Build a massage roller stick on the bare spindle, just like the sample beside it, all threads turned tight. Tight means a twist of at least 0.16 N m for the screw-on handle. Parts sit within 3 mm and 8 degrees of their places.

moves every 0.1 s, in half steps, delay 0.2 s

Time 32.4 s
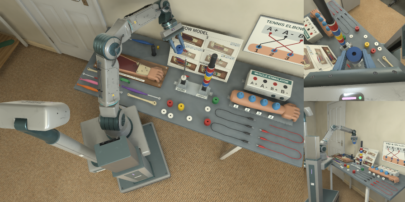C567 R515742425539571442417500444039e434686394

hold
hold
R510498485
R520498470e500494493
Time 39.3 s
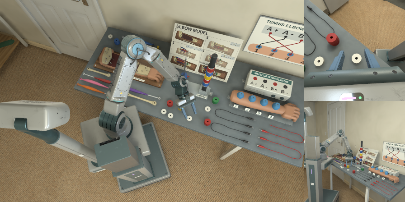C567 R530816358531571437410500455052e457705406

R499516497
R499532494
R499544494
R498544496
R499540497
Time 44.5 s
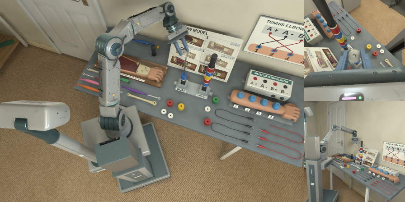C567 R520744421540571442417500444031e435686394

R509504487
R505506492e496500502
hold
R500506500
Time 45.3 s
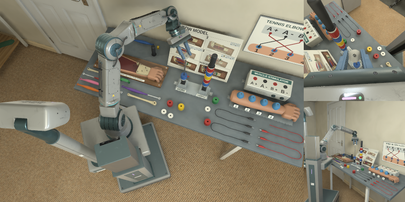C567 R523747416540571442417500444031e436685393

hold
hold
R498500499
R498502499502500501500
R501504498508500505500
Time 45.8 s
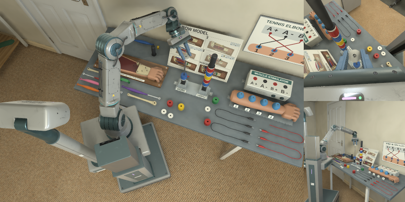C567 R523748416540571442417500444031e436686393

R502508497513500509500
R503514495512500508500
R501522498503500502500
R499536502493500496500
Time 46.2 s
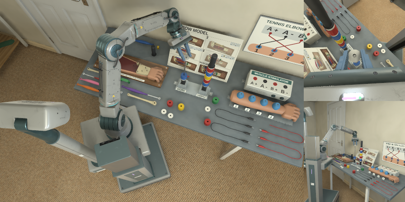C567 R523749416537576446417500444031e437684391

R497552505487500491500
R498576503488500492500
R501594503
R500606500
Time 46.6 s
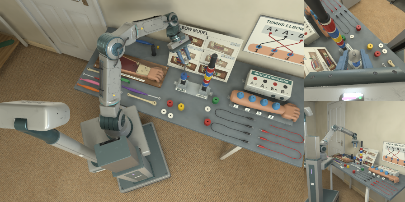C567 R523758416539572442417500444031e437687394

R500610500
R499602502
R499586502
R500562500
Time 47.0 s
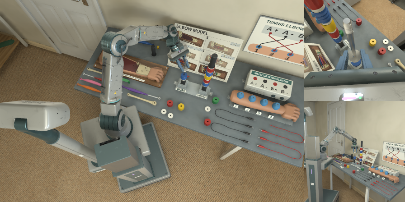C567 R523780416539571441417500444031e438694403

R500544500
R500526500
R500516500
hold
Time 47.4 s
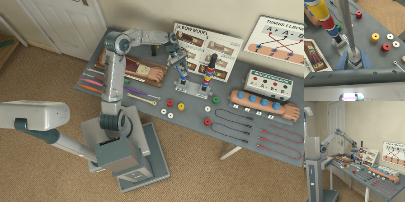C567 R523793416539571442417500444031e440700408

hold
hold
R499500502500500500527
hold
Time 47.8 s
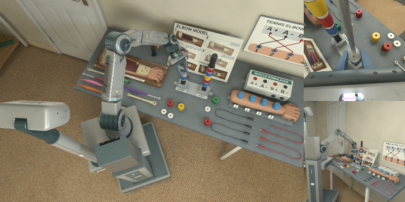C567 R523794416539571442417500444031e440701409

R500500500
hold
R493500510
R479500532
R468500541e477512516
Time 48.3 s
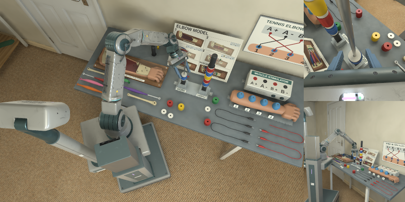C567 R523794416539571442417500444058e440701409

R467502536e477510514
R465504520
R462510507
R452516486
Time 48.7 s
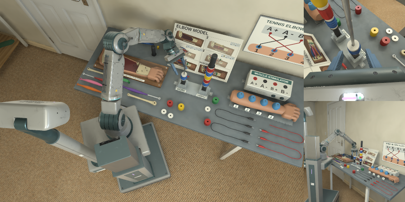C567 R517794423539571442417500444058e437703412

R442526457
R446532429
R463536407500502500500
R481538397498504499500
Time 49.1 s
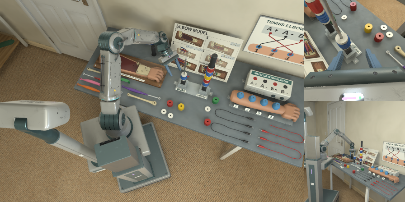C567 R508798420539571442417500444058e431701411

R488538394
R490536401500504500500
R490534408
R492532428500504500500
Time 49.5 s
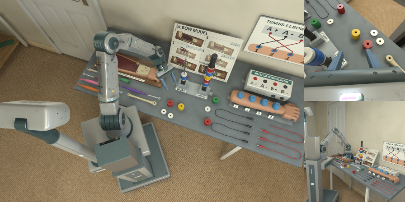C567 R502806400539570441416500445058e428697408

R493526452
R495518475
R496512488
hold
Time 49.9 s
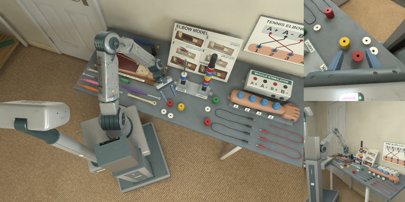C567 R500812384538571440415501447058e429698408

hold
R500500500
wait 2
R499516497
R502532494
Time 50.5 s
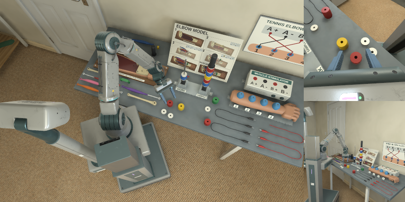C567 R500814383538571440415501447058e429699409

R502542494
R500544496
R500540500
R500534500
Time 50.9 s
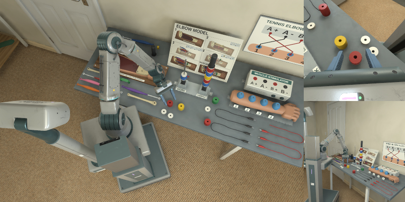C567 R500819382537571440415500448058e430704413

R500524500
R500514500
R500506500502500501500
R500502500
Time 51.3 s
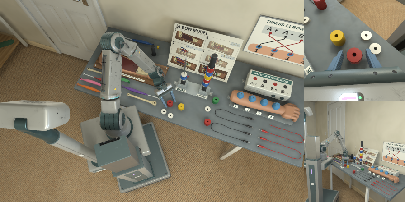C567 R500827381537571440415500448058e432710417

hold
hold
R500500500500500500460
R500500500500500500460
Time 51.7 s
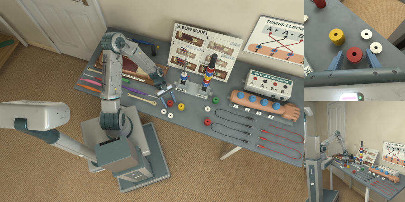C567 R500828382537571440415500448058e432710417

R500500500500500500460
R500500500500500500490
R500490500500500500490
R501474503500500500490
R502452511e487464475
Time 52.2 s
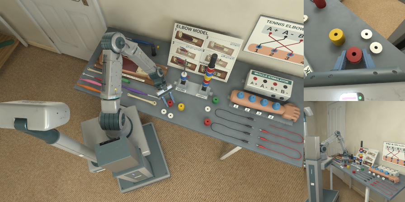C567 R500828382537571440415500448039e432710417

R502432523e485450464
R505418537e486442455
R509412549e488444452
R511410557e490452453
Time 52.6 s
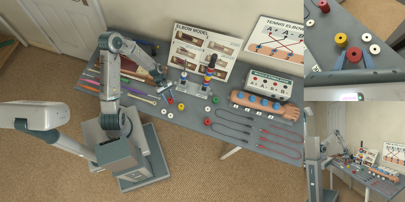C567 R500818384537571440415500447039e430703412

R511408560500500500500e491460459
R513408561e491468466
R512410563500498500500
R507412562
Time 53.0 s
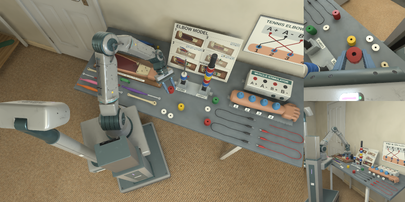C567 R502800395537571441415501447039e428692402

R506410561500498500500
R509408560
R513408556500498500500
R522408550
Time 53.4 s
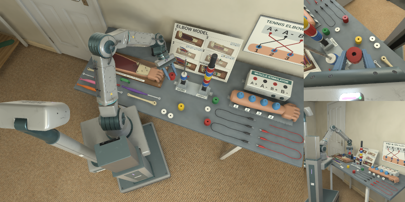C567 R504780408538572441416501446039e427687396

R529406543498498499500
R537408536498498499500
R540416526498498499500
R537430519498498499500
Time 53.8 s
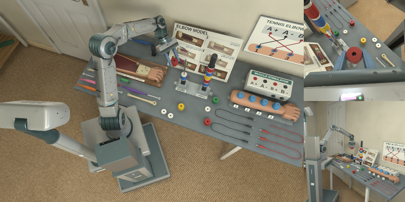C567 R508761419538572442416500445039e429686394

R528444516
R517460514
R510478507
R505490503500498500500
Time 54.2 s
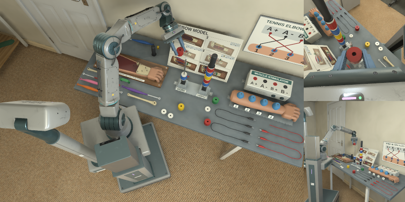C567 R515745424539571442417500444039e433687395

hold
hold
hold
R510500485
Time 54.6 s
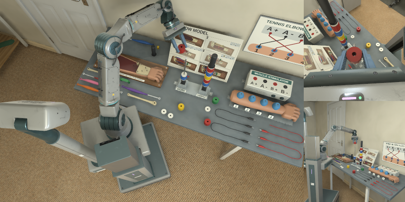C567 R517742425540571442417500444039e434687396

R520498470
R524498463
R522500466
R515502477
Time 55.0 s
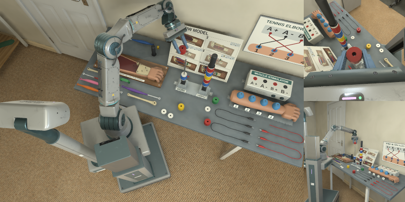C567 R519742423540571442417500444039e434686394

R509504482
R507506490
R503506495
R501508498
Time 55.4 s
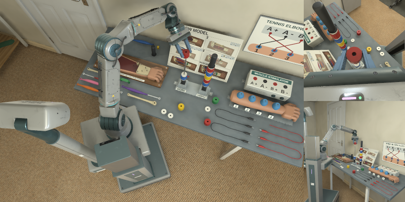C567 R522742417540571442417500444039e435684392

R500510500
R500512500
R500512500
hold
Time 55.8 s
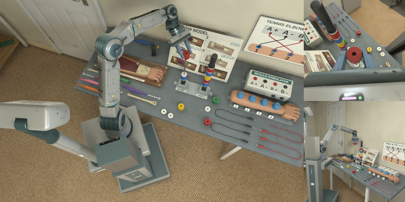C567 R523744416540571442417500444039e436685392

hold
hold
R501504498503500502500
R502508497507500504500
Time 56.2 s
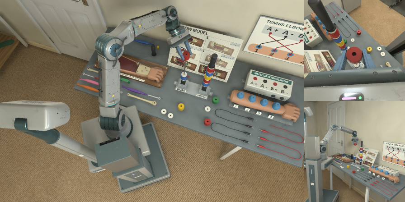C567 R523746416540571442417500444039e436685392

R502514497507500504500
R501522498
R499536502497500498500
R498550503493500496500e492520531
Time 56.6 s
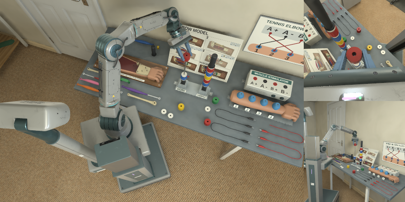C567 R523748416538574445417500444039e436684391

R497572505493500496500
R498590503
R500602500
R500604500
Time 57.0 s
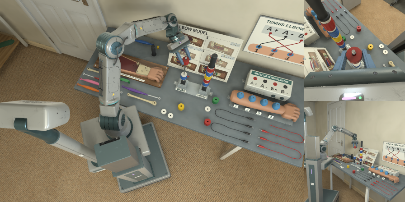C567 R523761416540571442417500444039e436688396

R499596502
R500582500
R500562500
R500542500
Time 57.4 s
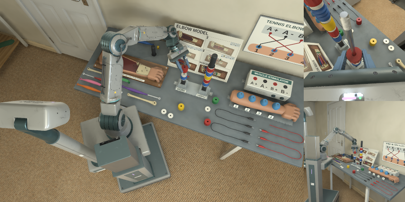C567 R523781416540571441417500444039e437695404

R500524500
R500514500
hold
R500502500
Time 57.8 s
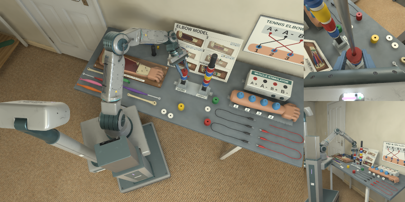C567 R523790416540571442417500444039e439699408

hold
hold
R500502500500500500513
hold
hold
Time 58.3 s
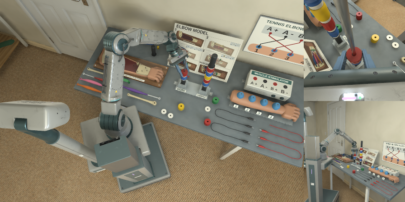C567 R523790416540571442417500444039e439700408

hold
R498498503
R487498520
R473500538
R468500539
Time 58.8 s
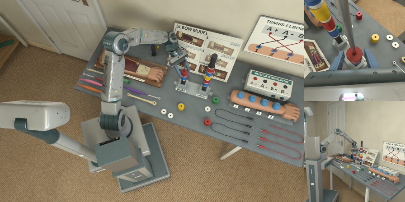C567 R523790417540571442417500444052e439700408

R469502530
R467504514
R461510501
R450516475500502500500
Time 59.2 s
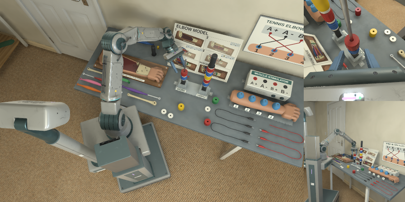C567 R516790424540571442417500444052e436701410

R443524451
R451530425498504499500e465480484
R466534409e474482485
R481534400
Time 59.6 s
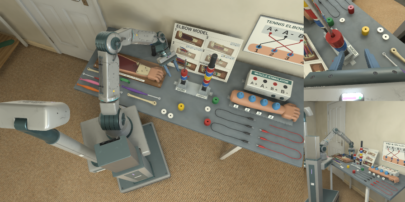C567 R506795417539571441417500445052e430698408

R491534399500502500500
R497534398500504500500
R499536399499506502500
R497536398499506502500
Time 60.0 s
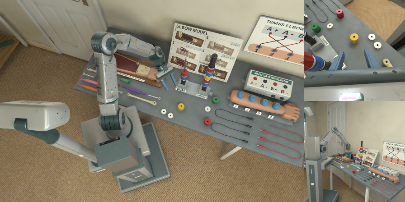C567 R502802396539570440416501446052e427695405

R498536401502506501500
R495534409502506501500
R496532419500506500500
R495530437500504500500
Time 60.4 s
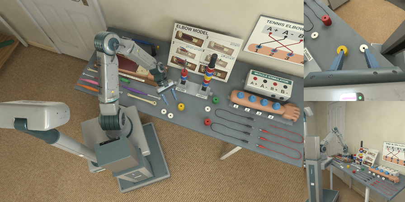C567 R502809375536571439414500450052e430695405

R494528453500502500500
R496518473
R496510488
R498504496
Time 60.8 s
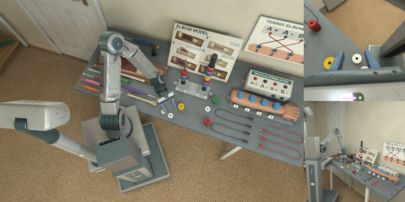C567 R501816363534571438412500452052e433699409

hold
hold
R500516500
R500532500
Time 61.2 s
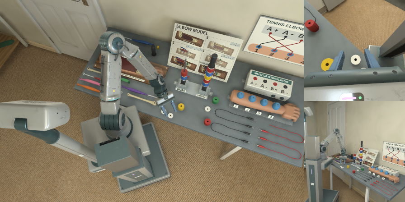C567 R500816362534571438412500452052e434701410

R500542500
R500544500
R500540500
R501536503
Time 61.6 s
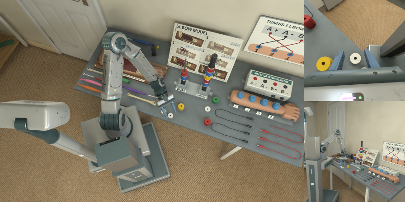C567 R500823362534571438412500452052e435706414

R499524502
R500514500
R500506500
hold
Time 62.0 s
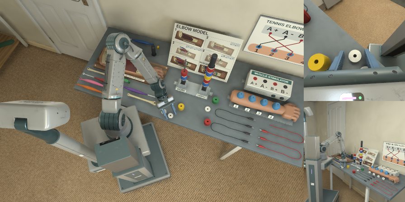C567 R500830362534571438412500452052e437713418

hold
R500504500500500500460
R500504500500500500460
R501504498503500499461
hold
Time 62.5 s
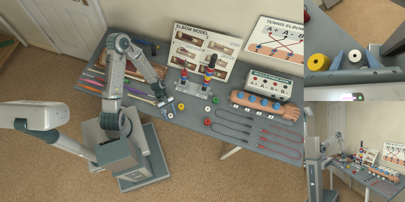C567 R500830362534571438412500452040e437714419

R500496500500500500500
R502486501
R502464511
R504440527
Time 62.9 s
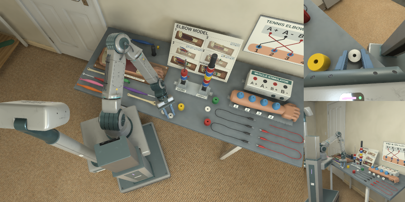C567 R500829362534571438412500452033e437713418

R508424546e474430452
R511420560e473434449
R514418571500498500500e477442451
R516418575
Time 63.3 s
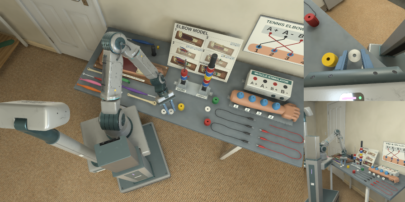C567 R501818367534571438412500452033e434702411

R515418576500498500500
R513418575500498500500
R513418573500496500500
R511416571500496500500
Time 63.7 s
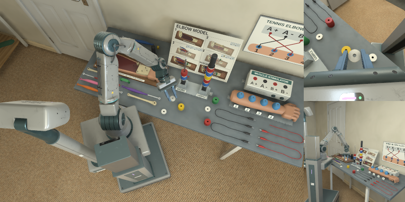C567 R504801383535571439413500451033e430691401

R508416572500496500500
R504416574500496500500
R503418573500496500500
R505418573
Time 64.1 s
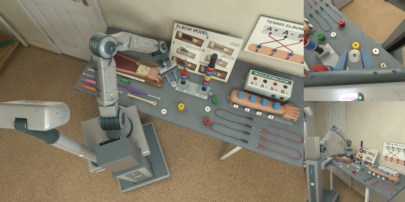C567 R506784398536572440414500449033e428686395

R513416568500496500500
R526414560
R536414547498496499500
R545422534498496499500
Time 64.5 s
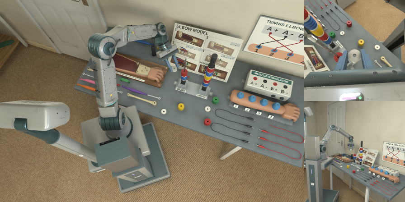C567 R508766413537572441415500447033e428684393

R541436524
R531452518498498499500
R519468515
R508482510
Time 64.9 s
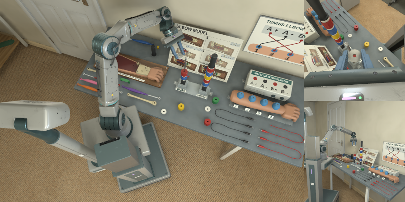C567 R516750421539571442417500445033e432686395

R502492504
hold
hold
hold
